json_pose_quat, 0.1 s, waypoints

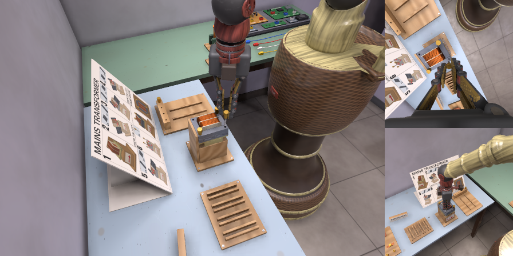R 495 240 222, 0 0 -100, -93 36 0, 13. Base. Camera 670 705 680, -11 -67 -73, -97 22 -6
{"arm": {"position": [0.495, 0.240, 0.222], "rotation": [0.001, 0.568, -0.823, 0.001], "gripper": 0.013}, "base": [0.000, 0.000, 0.000]}

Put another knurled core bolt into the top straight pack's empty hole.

{"arm": {"position": [0.495, 0.239, 0.214], "rotation": [-0.002, 0.563, -0.827, -0.001], "gripper": 0.008}}
